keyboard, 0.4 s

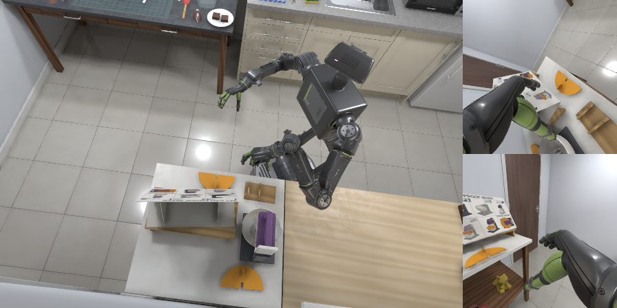R 95 1326 970, -20 67 -71, -89 -44 -16, 92, tips 15 -7 124, 21 100 126, 4 100 125, -12 101 122, -28 100 104. L 209 1219 574, -11 94 -31, 96 1 -30, 96, tips 15 12 123, 23 -106 124, 6 -106 125, -10 -40 66, -21 -39 60. Base. Camera 2295, 7 89 46, 100 -8 0

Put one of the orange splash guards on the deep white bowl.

R> x1 B 0 0 -3.5
